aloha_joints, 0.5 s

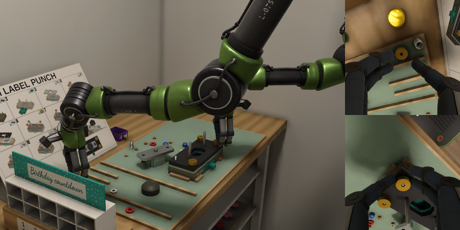R joints -35 -12 102 -40 -84 -97, 377 -97 70, 0 0 -100, -70 71 0, 22, tips 0 -20 145, 12 19 147, -12 19 147. L joints 12 18 64 29 -53 131, 622 294 58, -1 0 -100, 90 -43 -1, 28, tips 0 23 145, 12 -21 146, -12 -22 147. Torso joints 786. Base. Camera -111 1019 630, 48 -80 -37, -85 -52 2
[0.211, 0.319, 1.123, 0.509, -0.926, 2.281, 0.22, 0.000, 0.023, 0.145, 0.012, -0.021, 0.146, -0.012, -0.022, 0.147, -0.616, -0.212, 1.776, -0.694, -1.458, -1.689, 0.18, 0.000, -0.020, 0.145, 0.012, 0.019, 0.147, -0.012, 0.019, 0.147, 0.786, 0.000, 0.000, 0.000]

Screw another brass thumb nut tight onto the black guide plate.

[0.211, 0.317, 1.126, 0.508, -0.927, 2.282, 0.22, 0.000, 0.023, 0.146, 0.012, -0.022, 0.146, -0.012, -0.022, 0.147, -0.598, -0.225, 1.787, -0.647, -1.270, -1.931, 0.22, 0.000, -0.023, 0.145, 0.012, 0.022, 0.147, -0.012, 0.022, 0.147, 0.786, 0.000, 0.000, 0.000]
